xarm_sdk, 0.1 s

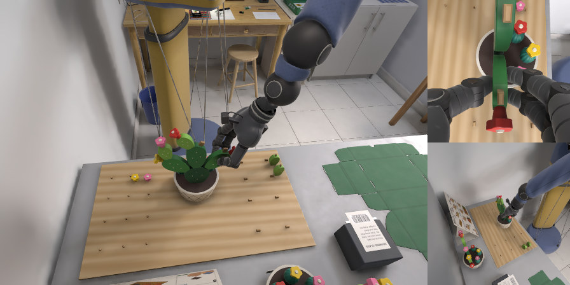R 337 -706 203, -41 -14 -90, -38 92 4, 10, tips 0 -16 176, 15 15 178, -15 17 177. Base. Camera 411 -1127 740, -15 65 -75, 96 28 4
arm.set_servo_cartesian([337.1, -705.8, 203.3, 177.8, -25.7, -156.6])
arm.set_gripper_position(55)
arm.move_thumb(0.0, -16.1, 175.9)
arm.move_index(15.2, 15.5, 177.6)
arm.move_middle(-15.2, 17.1, 177.2)
base.move(0.0, 0.0, 0.0)

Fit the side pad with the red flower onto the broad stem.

arm.set_servo_cartesian([332.0, -706.9, 196.7, 179.3, -25.7, -157.2])
arm.set_gripper_position(0)
arm.move_thumb(0.0, 2.6, 167.1)
arm.move_index(15.2, -1.5, 170.5)
arm.move_middle(-15.2, 1.9, 171.0)
base.move(-0.1, 0.0, 0.0)
